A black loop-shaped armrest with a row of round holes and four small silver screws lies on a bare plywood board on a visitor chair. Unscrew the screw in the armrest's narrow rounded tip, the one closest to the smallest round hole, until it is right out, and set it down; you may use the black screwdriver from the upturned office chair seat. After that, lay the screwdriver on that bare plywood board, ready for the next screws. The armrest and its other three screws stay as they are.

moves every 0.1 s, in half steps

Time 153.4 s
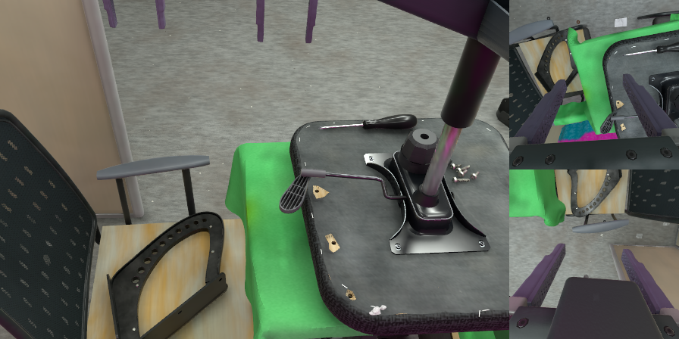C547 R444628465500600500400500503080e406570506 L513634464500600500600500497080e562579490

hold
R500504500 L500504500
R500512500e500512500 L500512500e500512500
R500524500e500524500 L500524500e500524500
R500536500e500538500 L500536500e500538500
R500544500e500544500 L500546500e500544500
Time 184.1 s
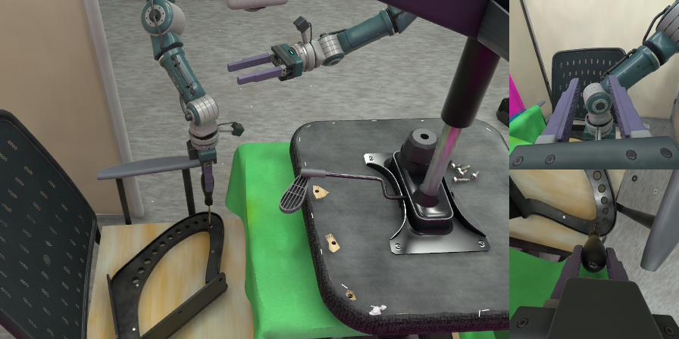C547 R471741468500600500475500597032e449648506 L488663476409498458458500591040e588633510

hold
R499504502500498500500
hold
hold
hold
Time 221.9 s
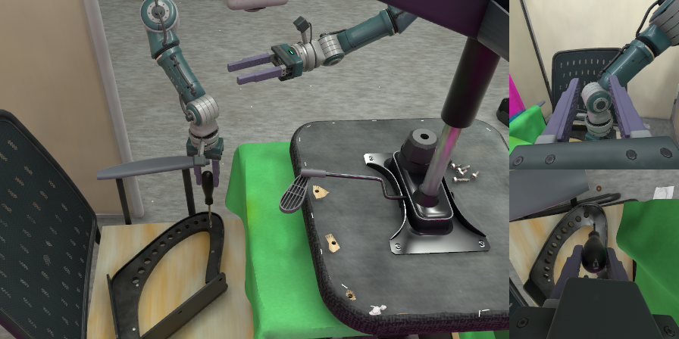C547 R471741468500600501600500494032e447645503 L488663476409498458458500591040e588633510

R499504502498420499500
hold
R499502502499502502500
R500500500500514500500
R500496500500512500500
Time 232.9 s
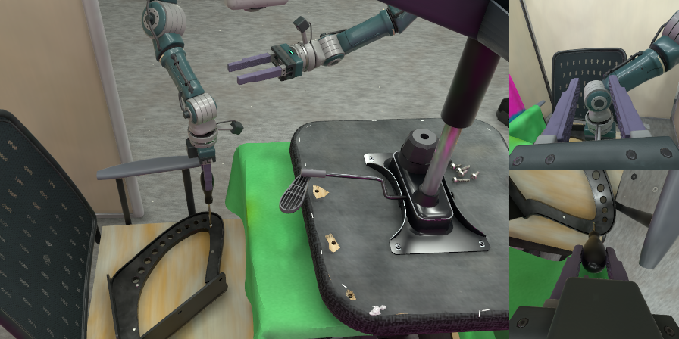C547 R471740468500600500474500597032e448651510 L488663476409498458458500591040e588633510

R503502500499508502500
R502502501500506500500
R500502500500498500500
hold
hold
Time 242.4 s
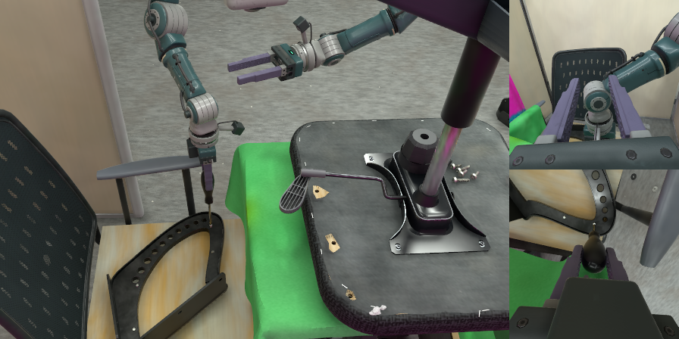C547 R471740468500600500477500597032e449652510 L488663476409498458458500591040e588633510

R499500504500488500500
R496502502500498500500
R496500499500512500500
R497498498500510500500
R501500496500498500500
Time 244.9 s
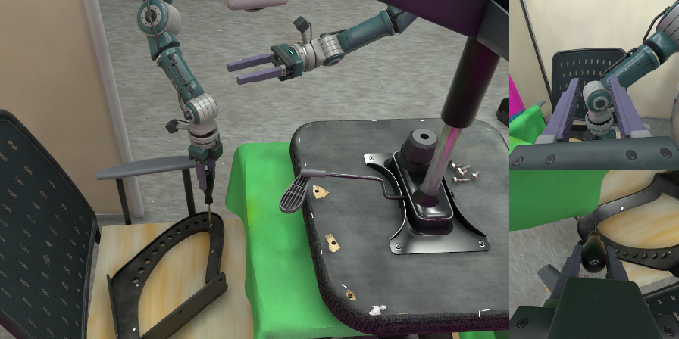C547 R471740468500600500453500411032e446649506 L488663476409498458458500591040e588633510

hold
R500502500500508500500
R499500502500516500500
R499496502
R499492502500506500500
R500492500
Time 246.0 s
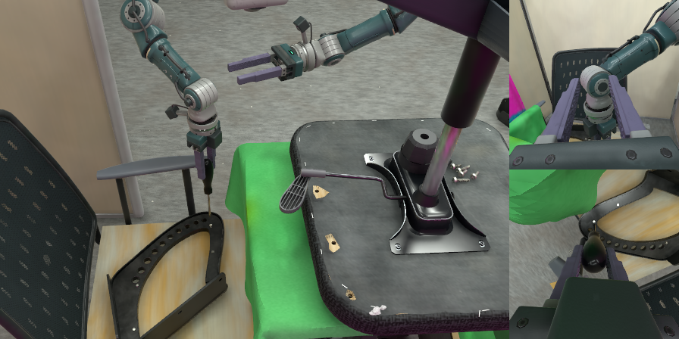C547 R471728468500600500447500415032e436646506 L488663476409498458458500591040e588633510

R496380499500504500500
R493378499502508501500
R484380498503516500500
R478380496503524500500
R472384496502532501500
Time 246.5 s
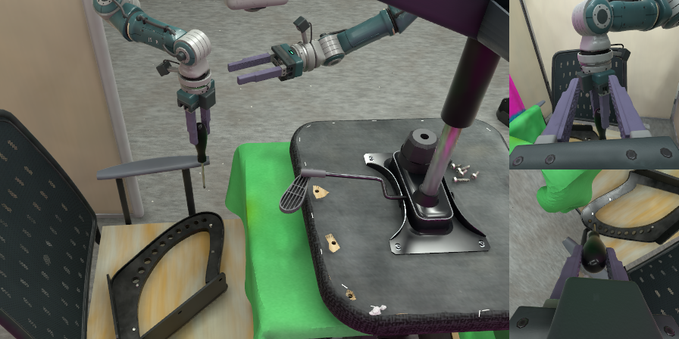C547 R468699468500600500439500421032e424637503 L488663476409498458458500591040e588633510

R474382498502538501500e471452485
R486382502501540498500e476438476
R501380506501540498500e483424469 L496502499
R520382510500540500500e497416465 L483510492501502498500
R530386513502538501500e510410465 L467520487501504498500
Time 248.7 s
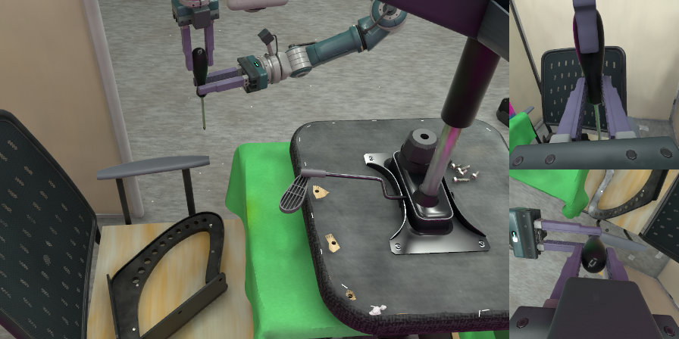C547 R471654471500600500408500460032e422608493 L468666470408500461461500592021e572641502

hold
hold
hold
R500500500500500500515
hold
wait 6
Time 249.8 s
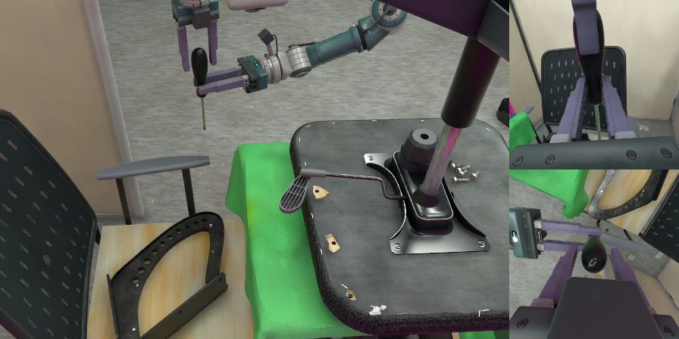C547 R471654471500600500408500460047e422608493 L468666470408500461461500592021e572641502

R494500511
R488500529e479488511
R479506550500498500500e460488522
R474518563501494498500e451498531
R476548560501482496500 L501492493
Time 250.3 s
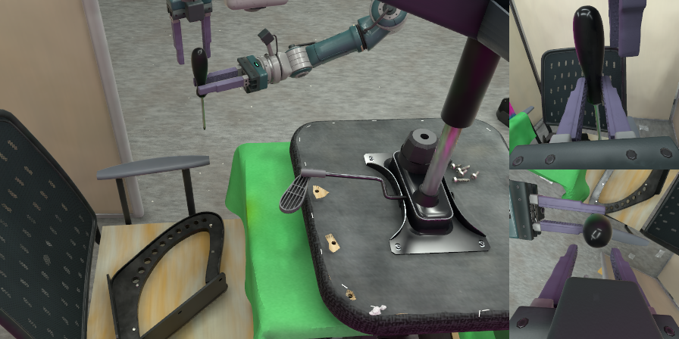C547 R467656481501600499409501458047e415606497 L468666470408500461461500592021e572640502

R487582543500466490500 L503474480497498498500
R496608525500456487500 L504454465494496498500
R499618514498450486500 L507438455492496497500
R500618510495450486500 L506430449491496498500e512464479
R501618506493450487500 L504424450491496498500e508458476
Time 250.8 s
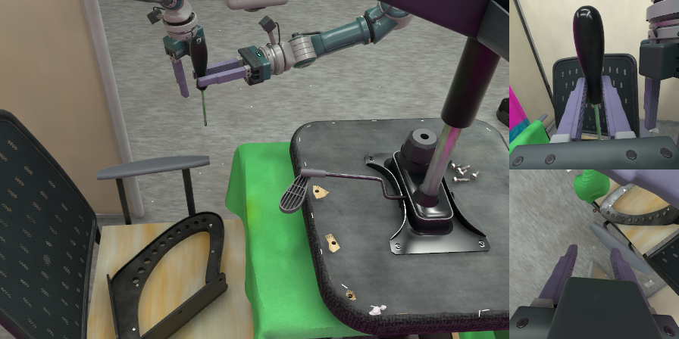C547 R466683486512599500433508427047e407619506 L470653460409500458458506591021e574635499

R502616494493452487500 L499424456491494498500e502456474
R503614477490452487500 L492420461491494498500
R505608458488454486500 L483420469492496497500
R505606448488454486500 L476418476492496497500
R506604444487454487500 L472420484492496497500
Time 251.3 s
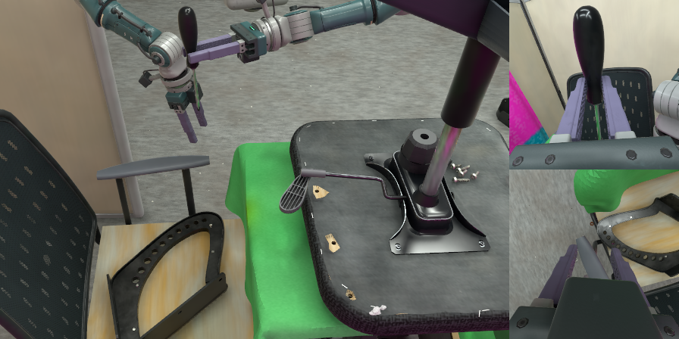C547 R467711478523597501469508405047e410630508 L466634452411499455455513588021e573621492

R507602442486456489500 L470422487491496498500
R506592446486460489500 L472428491494496498500
R504576455487468490500 L476438492494496498500
R502550468491478493500 L484458495
R502524484
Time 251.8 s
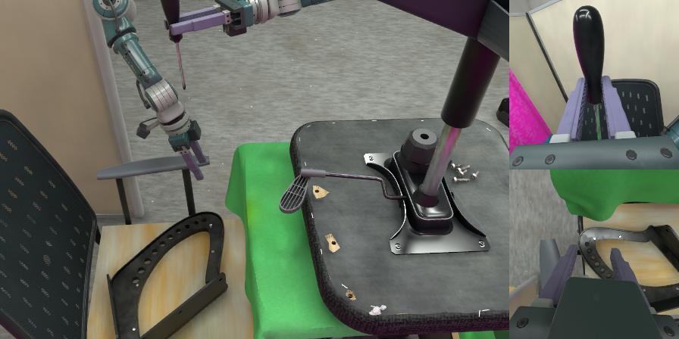C547 R468730469531595500497501400047e423640506 L460619450412499452453518586021e567607487

hold
hold
hold
hold
hold
R500506500 L500506500
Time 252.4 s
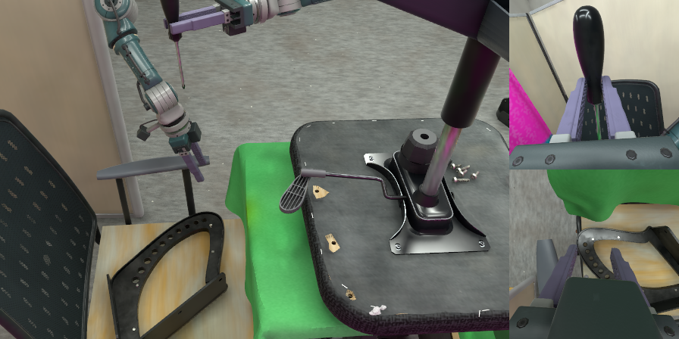C547 R468730468531595499497500400047e424641506 L460619450412499452453518586021e567607486

R500516500e500516500 L500516500e498510499
R500530500e498530499 L500528500e498524499
R500540500e498542499 L500540500e500538500
R501550498e504546501 L500550500e500548500
R501558498e510552500 L500556500e500556500
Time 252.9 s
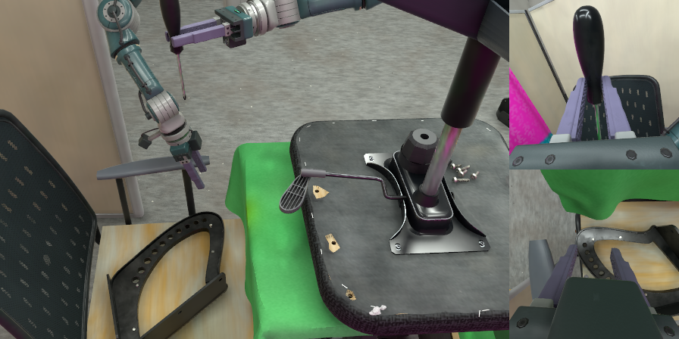C547 R468738468531595499497500400047e425648506 L460627450412499452453518586021e566614486

R500554500e504550501 L500552500e500552500
R500546500e499546502 L500546500e500546500
R498544499e497544500 L500544500e500544500
R498544499e498546499 L500544500e500546500
R500546500e497546500 L500546500e500546500
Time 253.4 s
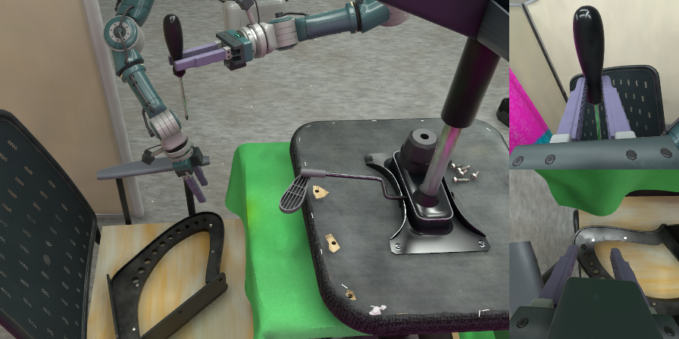C547 R468751468531595499497500400047e425660506 L460639450412499452453518586021e566626486

R500550500e500550500 L500550500e500550500
R500550500e500550500 L500550500e500550500
R500550500e502548501 L500550500e500550500
R500546500e500546500 L500546500e500546500
R500544500e500546500 L500544500e500546500
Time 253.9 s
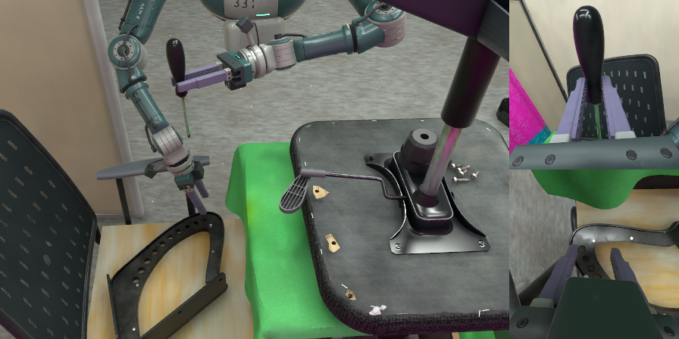C547 R468763468531595499497500400047e425672506 L460652450412499452453518586021e566638486

R500544500e497544500 L500542500e500544500
R500544500e500546500 L500544500e500544500
R501544498e500544500 L500544500e500544500
R500538500e496540499 L500538500e500540500
R498528499e490534500 L500528500e500530500
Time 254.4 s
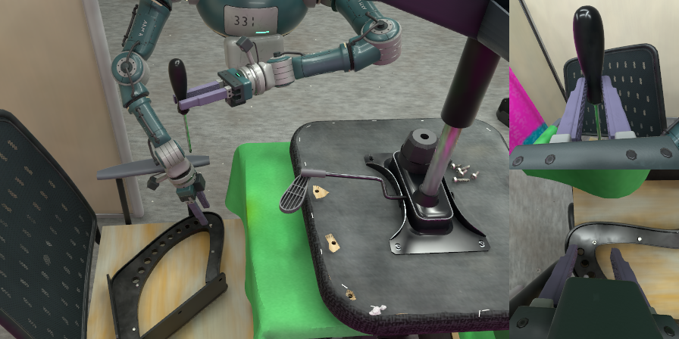C547 R468774468531595499497500400047e425683506 L460662450412499452453518586021e566649486

R498514499e493520499 L500514500e500516500
hold
hold
hold
hold
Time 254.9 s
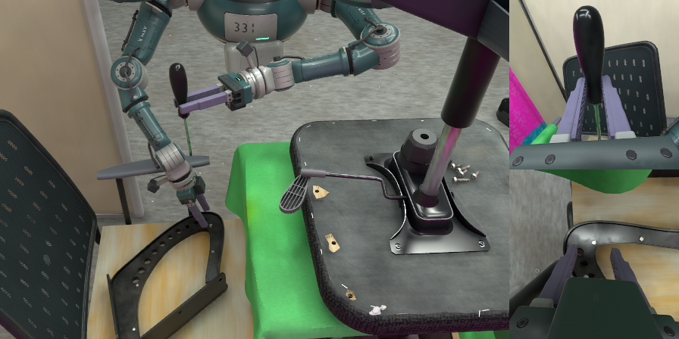C547 R468775468531595499497500400047e424686506 L460664450412499452453518586021e566651486

hold
R500500500500500500477
hold
hold
hold
hold
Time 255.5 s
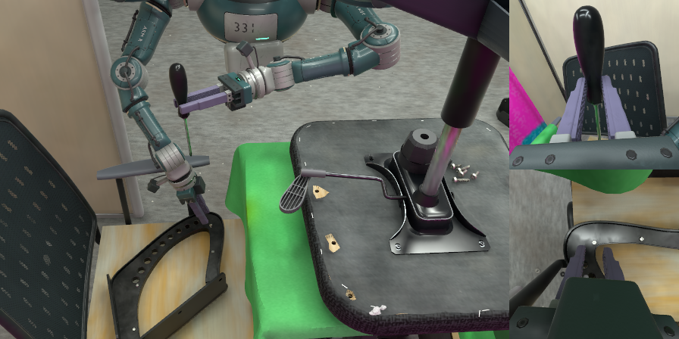C547 R468775468531595499497500400024e424686506 L460664450412499452453518586021e566651486

hold
R500504500
R504512501
R510522500
R513530500
R513534500497500500500
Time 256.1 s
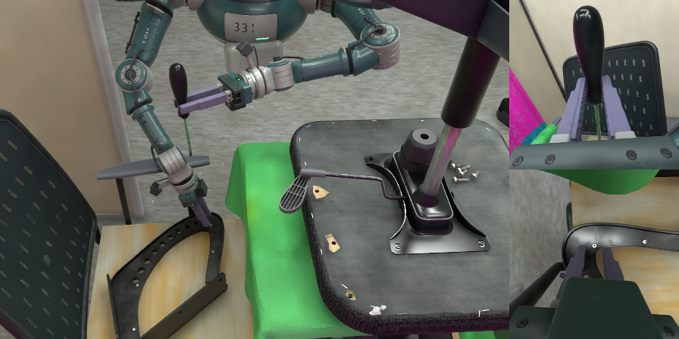C547 R469779468531595499497500400024e428688506 L460664450412499452453518586021e566651486

R510530500
R506522499
R504516498500500500500
R504510498
hold
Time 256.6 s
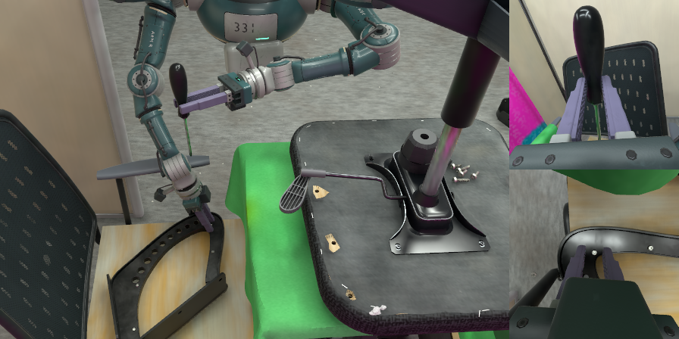C547 R471784468531595499497500400024e433691506 L460664450412499452453518586021e566651486

R500502500
hold
hold
R500500500500500500476
hold
hold
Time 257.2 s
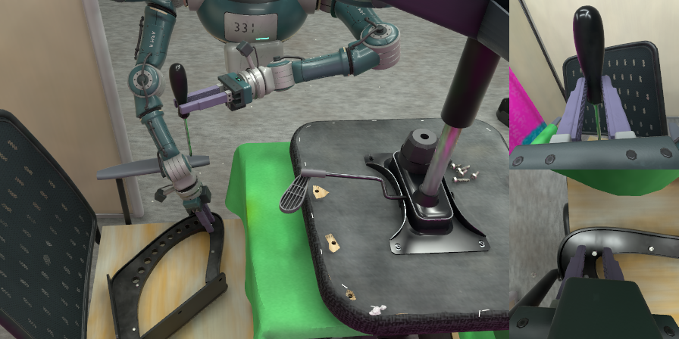C547 R471785468531595499497500400020e434691506 L460664450412499452453518586021e566651486

hold
hold
hold
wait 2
R500496500
R500494500
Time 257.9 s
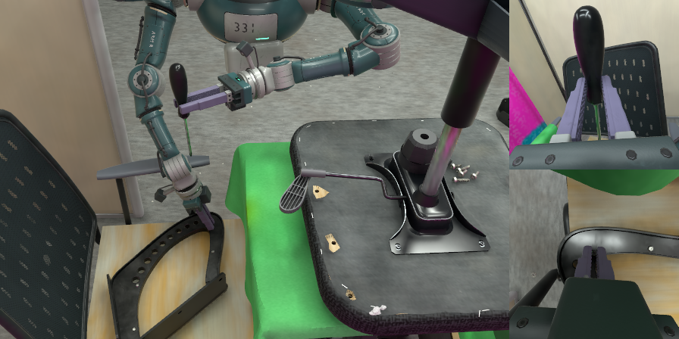C547 R471784468531595499497500400007e433691506 L461664450412499452453518586021e566651486

R500490500
R500488500
R500478500
R500472500
R500468500
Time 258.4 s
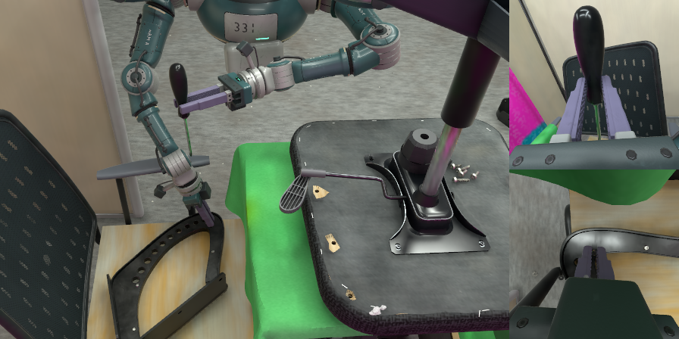C547 R471780468531595498497499400007e429689506 L460664450412499452453518586021e566651486

R500474500
R500484500
hold
hold
hold
R474500495497494510500
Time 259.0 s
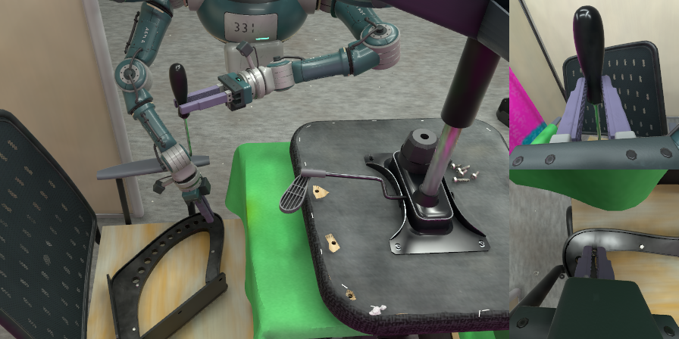C547 R471777468531595499497500400007e426687506 L461664450412499452453518586021e566651486

R442500490494488521500
R413500486493482532500
R398500485492480537500e483476489
R391498484491478541500
R388496482493478542500
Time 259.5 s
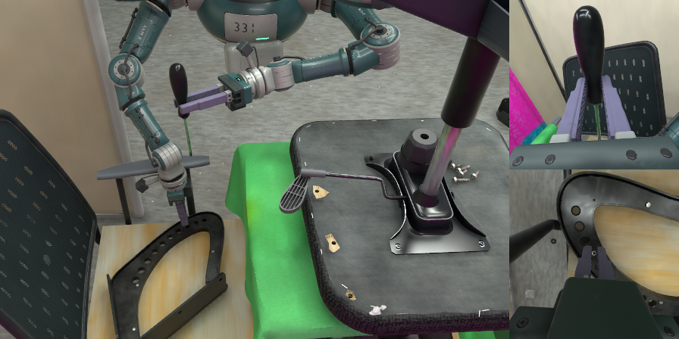C547 R451776465506600495512494401007e422682504 L461664450412499452453518586021e566651486

R391496484495478542500
R392498482497478543500
R401510484499480540500
R417524486500482533500
R451542492500490520500
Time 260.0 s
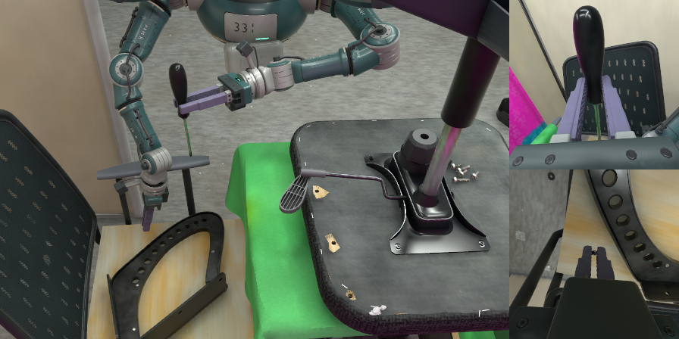C547 R426778460475596491531499405007e424682503 L460664450412499452453518586021e566651486

R480552497
R498544499
R503530500
R501518498
R500512500
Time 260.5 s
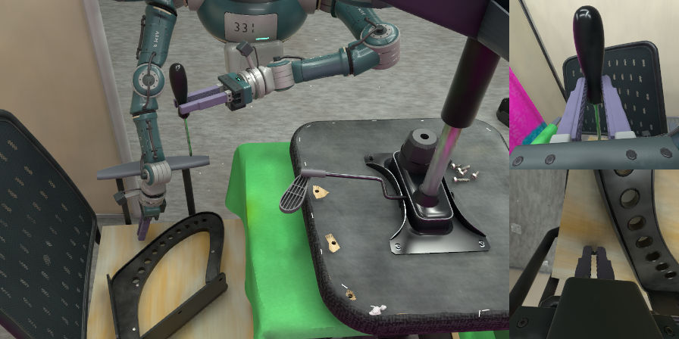C547 R423787460471595490533500405007e436690504 L460664450412499452453518586021e566651486

R502506501
hold
hold
R498500499
hold
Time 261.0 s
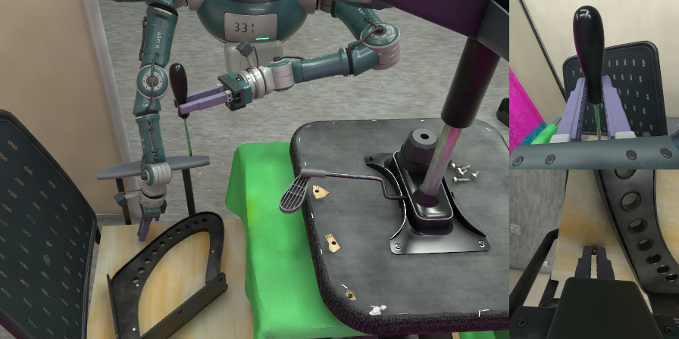C547 R423788460471595490533500405007e438690504 L460664450412499452453518586021e566651486

hold
hold
R500500500500498500516
hold
R500500500
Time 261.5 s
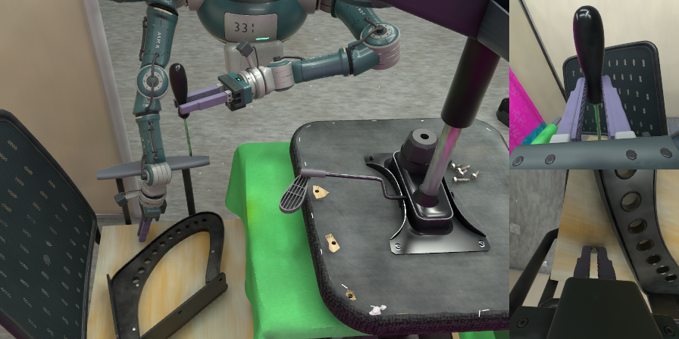C547 R423788460471595490533500406014e438690504 L460664450412499452453518586021e566651486

hold
hold
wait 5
R501494498
R506484499
R506468502
